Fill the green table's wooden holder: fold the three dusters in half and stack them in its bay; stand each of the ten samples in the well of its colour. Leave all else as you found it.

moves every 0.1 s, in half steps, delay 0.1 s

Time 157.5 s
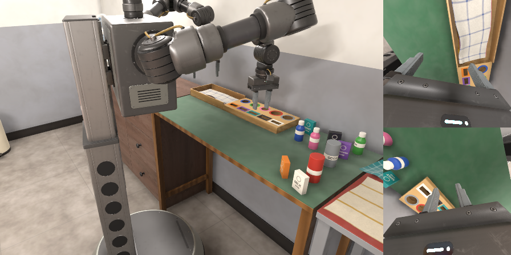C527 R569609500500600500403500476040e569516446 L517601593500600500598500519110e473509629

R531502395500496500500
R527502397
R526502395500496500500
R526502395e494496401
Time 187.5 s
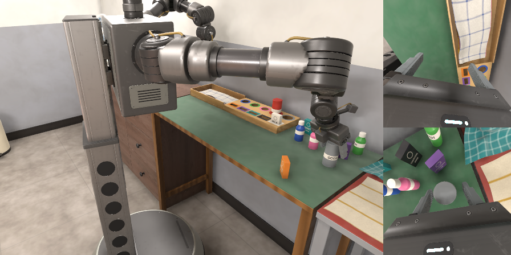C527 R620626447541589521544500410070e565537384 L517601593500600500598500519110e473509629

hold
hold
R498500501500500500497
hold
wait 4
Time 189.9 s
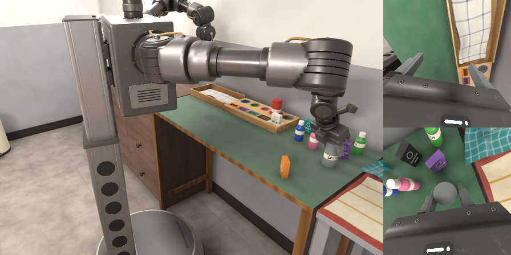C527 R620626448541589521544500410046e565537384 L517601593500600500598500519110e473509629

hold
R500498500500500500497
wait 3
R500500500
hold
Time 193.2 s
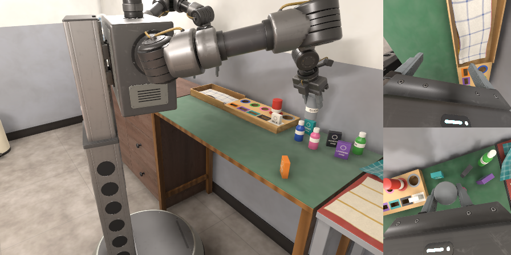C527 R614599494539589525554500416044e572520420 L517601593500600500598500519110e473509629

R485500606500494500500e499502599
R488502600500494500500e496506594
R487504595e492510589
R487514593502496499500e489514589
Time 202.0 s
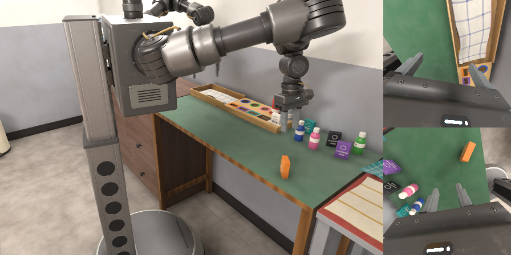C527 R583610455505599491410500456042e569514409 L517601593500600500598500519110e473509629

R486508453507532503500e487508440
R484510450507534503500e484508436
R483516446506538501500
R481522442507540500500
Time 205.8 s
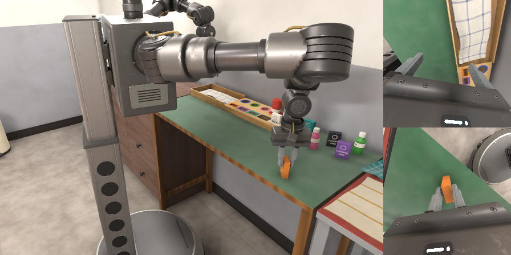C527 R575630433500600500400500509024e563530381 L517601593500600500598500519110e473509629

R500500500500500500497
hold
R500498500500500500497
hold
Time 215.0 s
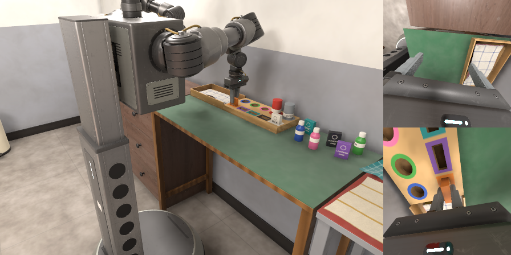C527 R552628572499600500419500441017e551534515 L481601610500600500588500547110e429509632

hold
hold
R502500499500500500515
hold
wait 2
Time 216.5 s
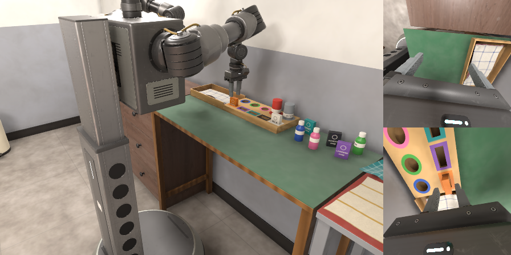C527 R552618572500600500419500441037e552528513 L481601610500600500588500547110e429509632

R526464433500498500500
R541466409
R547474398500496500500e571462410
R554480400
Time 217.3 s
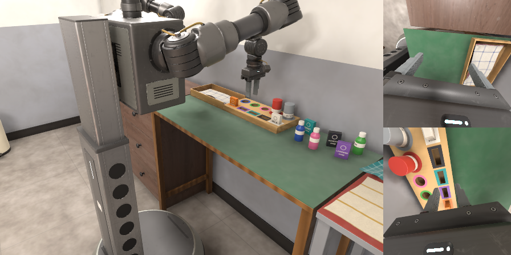C527 R569609541501600500422501438037e573517485 L481601610500600500588500547110e429509632

R561498417500494500500e534490420
R563498416500494500500e529490420
R564498418500494500500e525490418
R565498415500494500500
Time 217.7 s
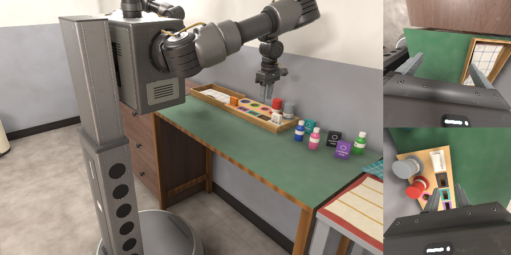C527 R582609522500600501425500434037e582515465 L481601610500600500588500547110e429509632

R566498416500494500500
R565498415500492500500
R566498416499492498500
R566498416499492498500
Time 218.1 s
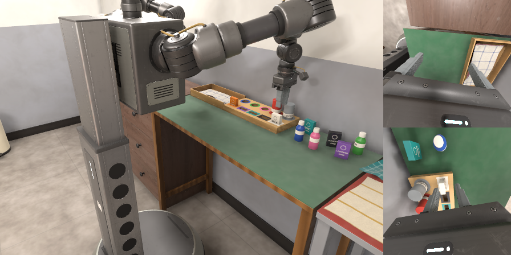C527 R593608508500600501428501431037e584515453 L481601610500600500588500547110e429509632

R564498418499492498500e504494436
R562500419500492500500
R564498420500492500500
R560500423500490500500e504516443
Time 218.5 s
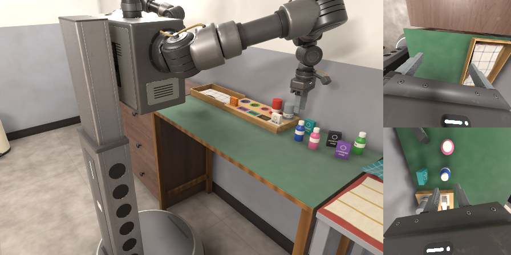C527 R605608492500600501432501427037e585515440 L481601610500600500588500547110e429509632

R563500423500490500500e503522446
R563502423499490498500e502520454
R564506425499490498500e499510464
R569510424499490498500
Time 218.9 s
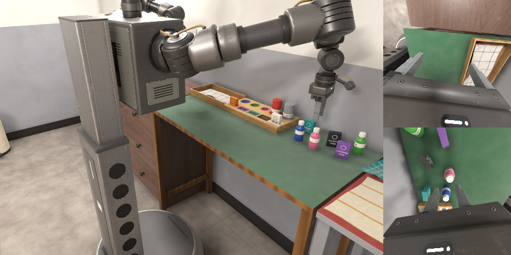C527 R617608477500600501437501423037e586518429 L481601610500600500588500547110e429509632

R569516424500490500500
R563524433500490500500e505532487
R555530443500490500500e506536491
R539538458e507538495
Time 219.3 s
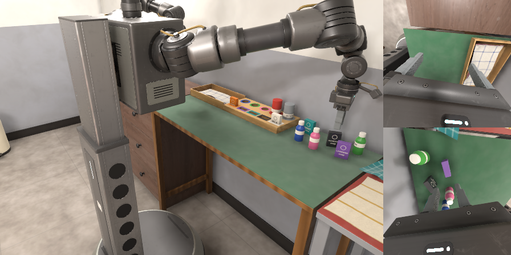C527 R630612463500600501442501418037e586521425 L481601610500600500588500547110e429509632

R523544474e506536498
R511550487499500498500e507540503
R505552494
R502550499
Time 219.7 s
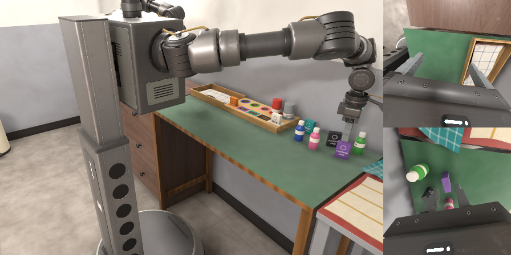C527 R634621458500600500444500417037e587529425 L481601610500600500588500547110e429509632

R502546499
R500534500e502528503
R498522501e502524499
R500510500
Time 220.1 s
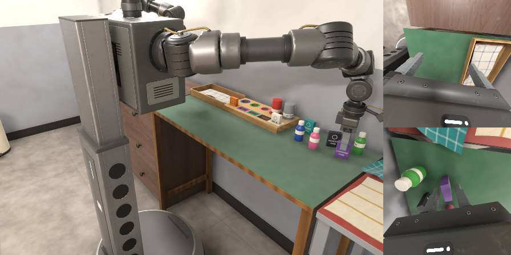C527 R634629458500600500444500417037e588536425 L481601610500600500588500547110e429508632

R500504500
hold
hold
R500500500500500500497
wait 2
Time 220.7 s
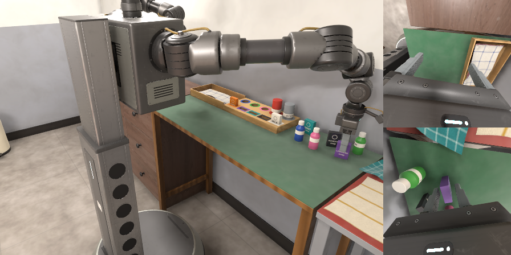C527 R634630458500600500444500417037e588536425 L481601610500600500588500547110e429508632

hold
R498500501500500500497
hold
R500500500500500500497
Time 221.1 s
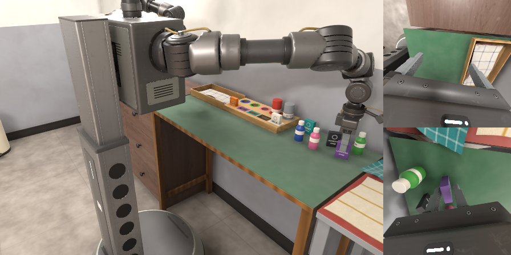C527 R634630458500600500444500417031e588536425 L481601610500600500588500547110e429508632

hold
R499500498500500500497
hold
R500498500500500500497
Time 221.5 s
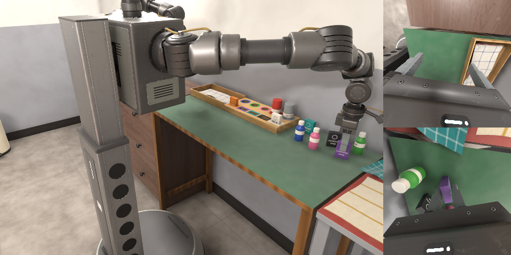C527 R634630458500600500444500417025e588536425 L481601610500600500588500547110e429508632

hold
R500498500500500500497
hold
R500500500500500500497
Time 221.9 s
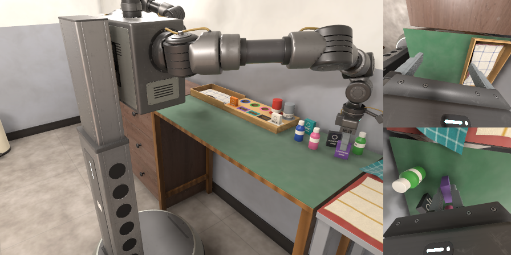C527 R634630458500600500444500417019e588536425 L481601610500600500588500547110e429508632

R500500500
R500500500500500500497
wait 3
R500490500
R500480500
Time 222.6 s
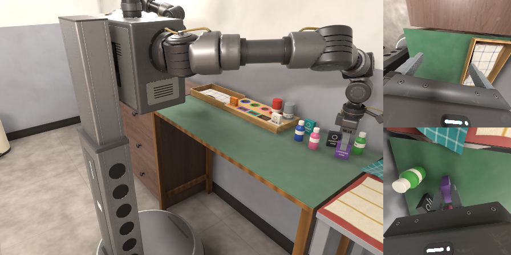C527 R634630458500600500444500417017e588536425 L481601610500600500588500547110e429508632

R498462501
R497452500
R499442498
R498438501
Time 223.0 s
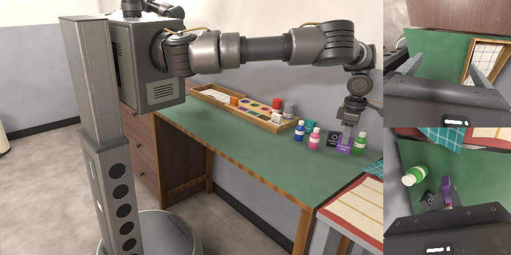C527 R634622458500600500444500417017e588533424 L481601610500600500588500547110e429508632

R490430510500502500500
R479424522500504500500
R468432535500506500500e491450501
R460450548500508500500e494456512
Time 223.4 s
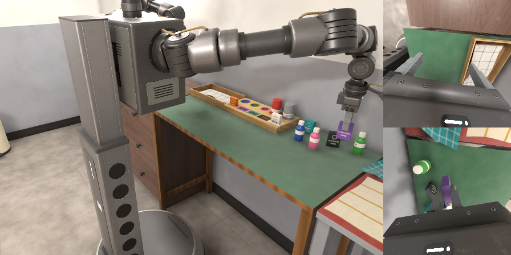C527 R632609461501600501442501418017e586526422 L481601610500600500588500547110e429508632

R455474557498510501500e497472520
R452492564500510500500e501490522
R448500569500508500500e501488529
R443500575500508500500e501482539
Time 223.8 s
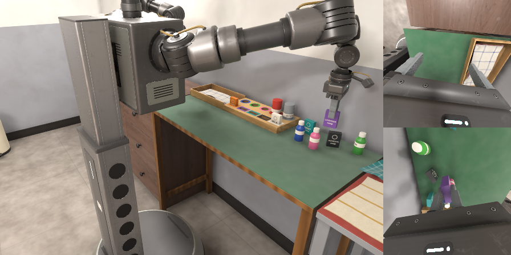C527 R623604472501600500437501422017e586520425 L481601610500600500588500547110e429509632

R437498584501508502500e500482549
R433500589501510502500
R430500594501510502500
R428500595500510500500
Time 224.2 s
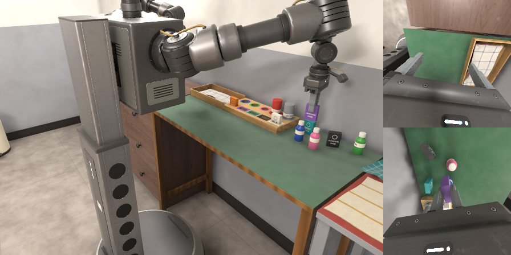C527 R610604491501600500432501427017e586517437 L481601610500600500588500547110e429509632

R426500597500508500500e494488578
R426500599500508500500e488482587
R426498599501508502500e484482588
R426500597501508502500
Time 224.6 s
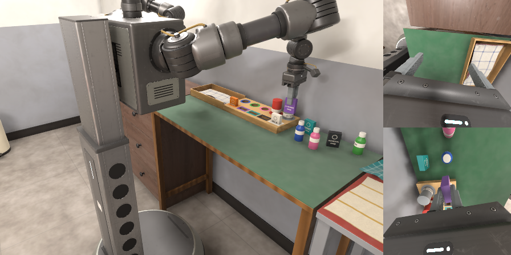C527 R596604510501600500428501431017e584515453 L481601610500600500588500547110e429509632

R428500593501508502500
R433500589500508500500
R437500587500508500500
R439502583500508500500
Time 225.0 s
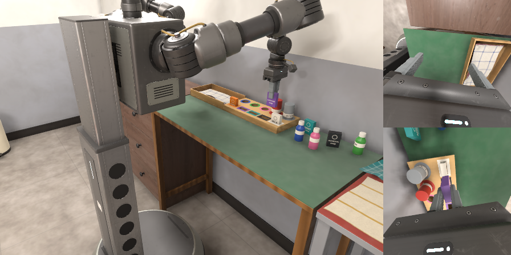C527 R584605525500600500425500434017e582515465 L481601610500600500588500547110e429509632

R438508586500508500500e466506583
R438512586500508500500e462510584
R443518585502506499500e459514583
R446522580503506500500
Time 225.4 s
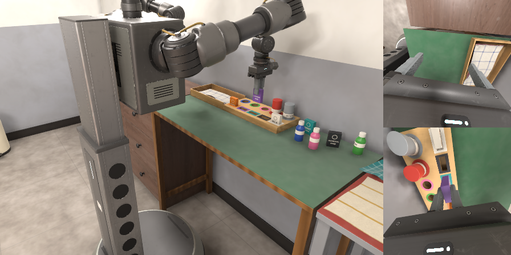C527 R572606542500600500421500438017e575517482 L481601610500600500588500547110e429509632

R454524570
R463526556500504500500
R473528539
R483530524
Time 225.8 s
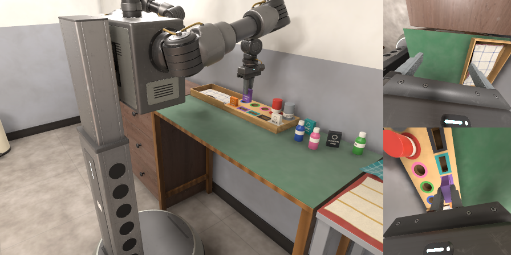C527 R564611555500600500419500441017e568521496 L481601610500600500588500547110e429508632

R490534517
R492536513
R496532508
R498524504
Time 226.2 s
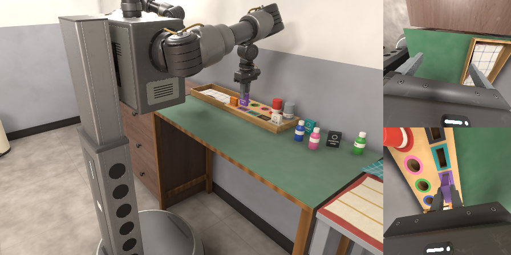C527 R562618558501600500419500441017e565526501 L481601610500600500588500547110e429508632

R500514500
hold
R499500498
hold
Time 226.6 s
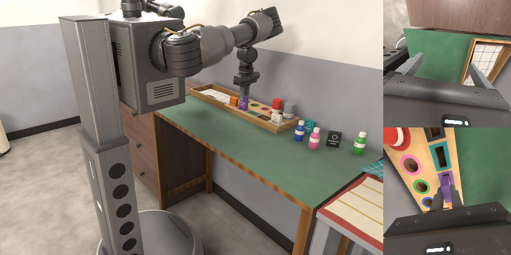C527 R562620559501600500419501441017e565529501 L481601610500600500588500547110e429508632

hold
R500500500
R502502499
R502506499501502502500
R502510499
R500510500
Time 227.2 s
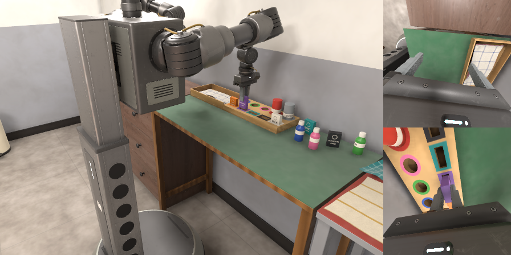C527 R562621559500600500419500441017e565529501 L481601610500600500588500547110e429508632

R500510500
R498510501
R500512500
R500512500
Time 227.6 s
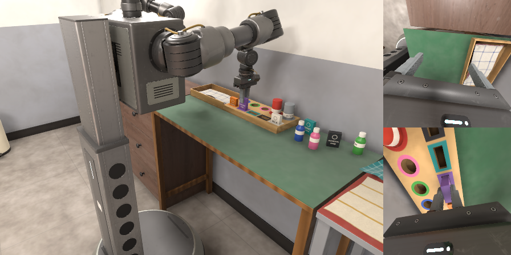C527 R562623559500600501419500442017e565531501 L481601610500600500588500547110e429508632

R500510500
R500510500
R499512498
R499512498
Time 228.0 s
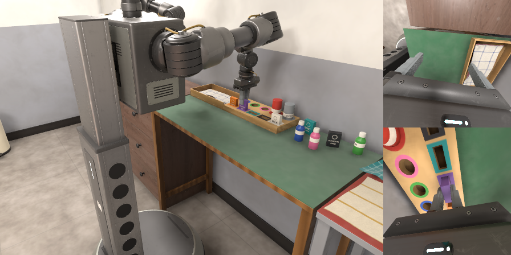C527 R562626559500600501419500442017e565532502 L481601610500600500588500547110e429508632

R500512500
R500512500
R500512500
R500500500
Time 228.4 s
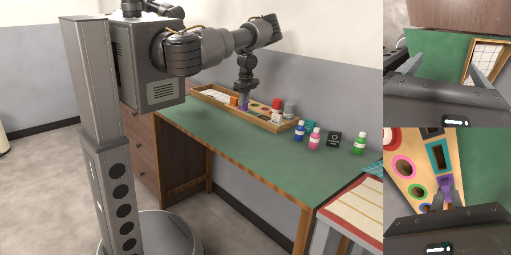C527 R562628559500600501419500442017e565534502 L481601610500600500588500547110e429508632

hold
hold
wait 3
R499500498500500500515
hold
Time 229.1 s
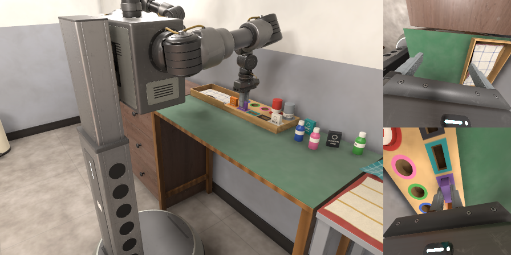C527 R562628559500600501419500442017e565534502 L481601610500600500588500547110e429508632

hold
hold
hold
hold
R501488502
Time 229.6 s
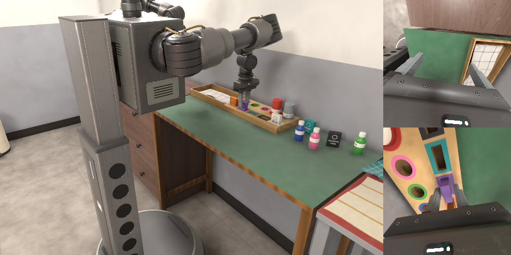C527 R562628559500600501419500442032e565534502 L481601610500600500588500547110e429508632

R503474500
R501458502
R500450497500500500506
R504448492
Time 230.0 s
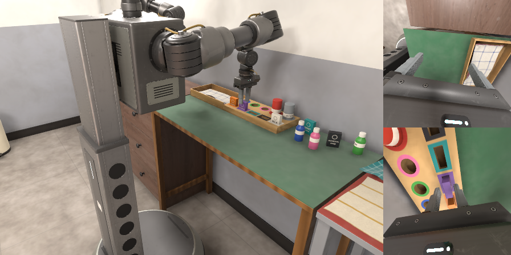C527 R562622559500600501419500442032e565532501 L481601610500600500588500547110e429508632

R512452479500498500500
R531458454500496500500
R548460426498494501500
R562468407497492500500e550466415
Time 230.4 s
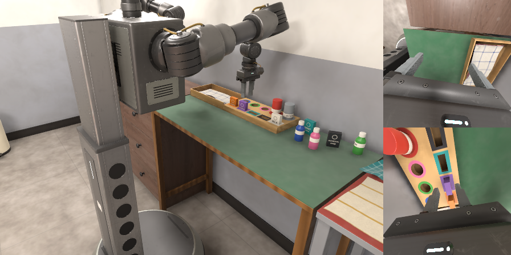C527 R567613551500600500420500440038e571524493 L481601610500600500588500547110e429508632

R565476405498490501500e547468410
R567486408500490500500
R565492415500490500500
R567496418500486500500
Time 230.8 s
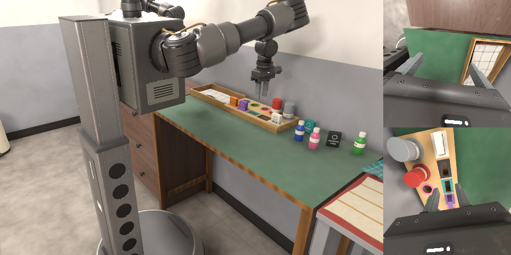C527 R579609533500600500424500435038e579519475 L481601610500600500588500547110e429509632

R571496420500484500500
R577496418500482500500
R577498418497482500500
R578498420497480500500e512490437
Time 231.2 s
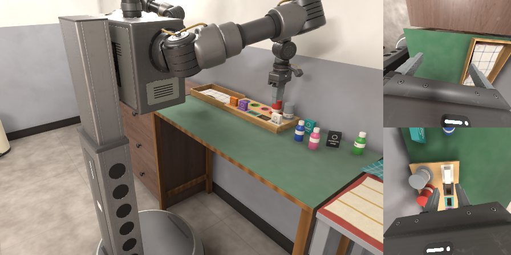C527 R592609519500600500431500427038e583519464 L481601610500600500588500547110e429509632

R579498422500480500500e510490441
R580498423500478500500
R581498425500478500500
R578498427500478500500
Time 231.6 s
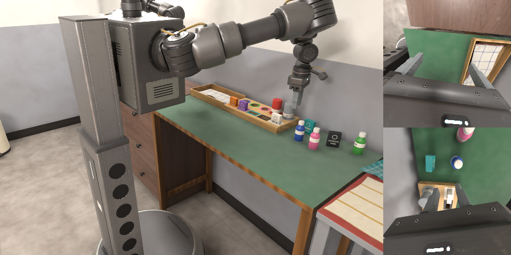C527 R607608504500600500442500418038e585517452 L481601610500600500588500547110e429508632

R576498431499478498500
R576504431499478498500
R577508433499478498500
R577520435500478500500
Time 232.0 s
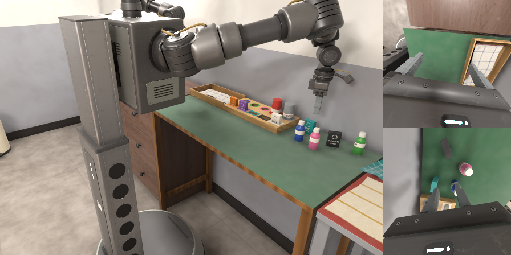C527 R622608490500600500455500411038e586518445 L481601610500600500588500547110e429508632

R576532441500478500500e508540497
R557542457500484500500e510552503
R536550472
R516554488500496497500
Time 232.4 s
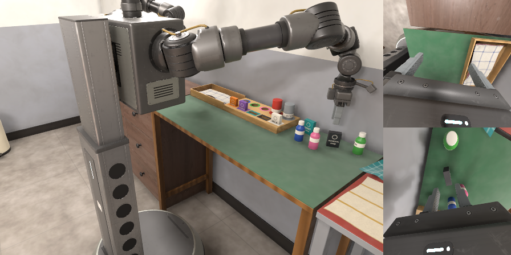C527 R635616480499600500466500406038e588527445 L481601610500600500588500547110e429508632

R505556494
R500552497e503544500
R502546499e502544503
R500536500e502532506
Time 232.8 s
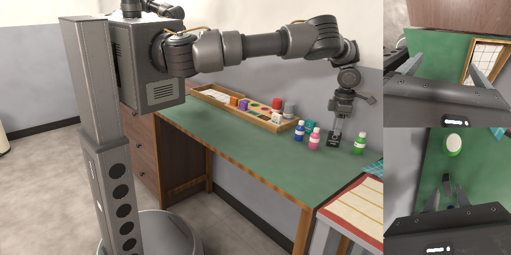C527 R636625479500600500467500405038e589533445 L481601610500600500588500547110e429509632

R500524500e501514504 Le503494500
R498514501500500500500
hold
hold
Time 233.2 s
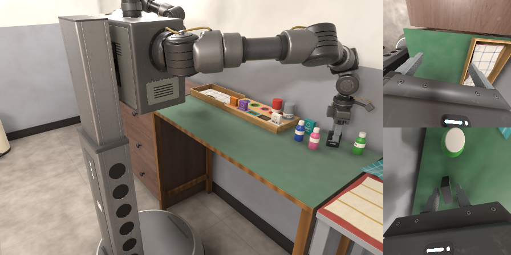C527 R636630479500600500467500406038e589537446 L481601610500600500588500547110e429509632

R499500498
hold
R500500500500500500497
hold
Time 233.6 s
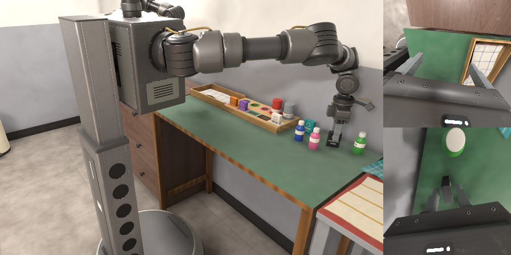C527 R636630479500600500467500406038e589537446 L481601610500600500588500547110e429508632

hold
R499500498500500500497
hold
R502500499500500500497
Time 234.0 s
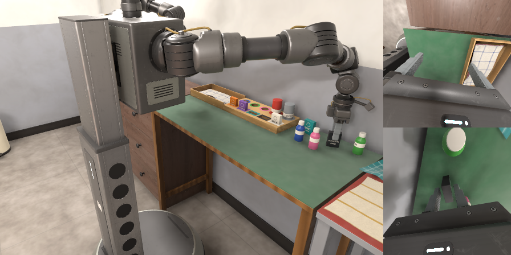C527 R636630479500600500467500405032e589537446 L481601610500600500588500547110e429508632

hold
R500500500500500500497
hold
R500500500500500500497
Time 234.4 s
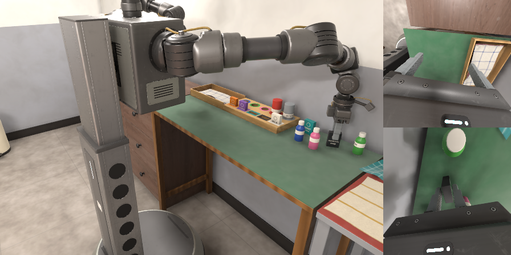C527 R636630479500600500467500405026e589537446 L481601610500600500588500547110e429508632

R500498500
R500498500500500500497
hold
R500500500500500500497
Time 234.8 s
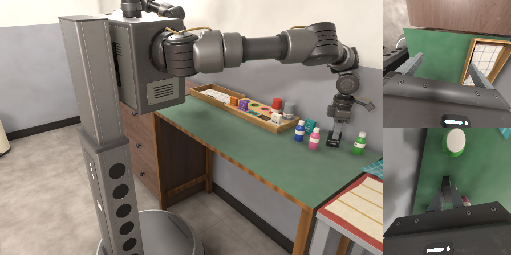C527 R636630479500600500467500405020e589537446 L481601610500600500588500547110e429508632

hold
R500500500500500500497
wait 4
R500490500
R500480500
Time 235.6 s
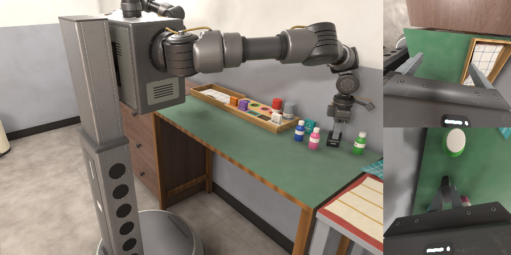C527 R636630479500600500467500405017e589537446 L481601610500600500588500547110e429508632

R500462500
R497452500
R498442501
R497438502500502500500
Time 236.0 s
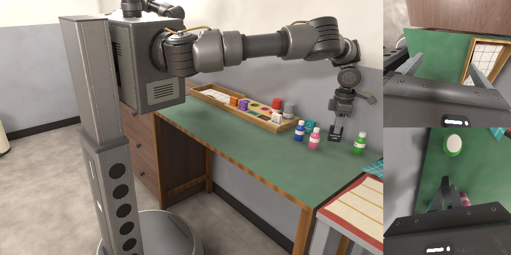C527 R636622479500600500467500406017e589533445 L481601610500600500588500547110e429508632

R490430510500506500500
R476426517500512500500
R462432529500518500500
R451448538500522500500e492458496
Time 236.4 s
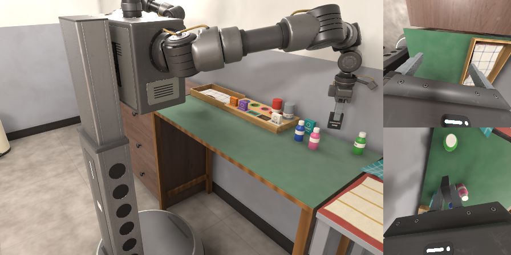C527 R633609481501600500462500407017e588525443 L481601610500600500588500547110e429508632

R439470549498524501500e492468503
R432488556498526501500e494476512
R423498565500526503500e495482523
R416498572501526502500e494484526
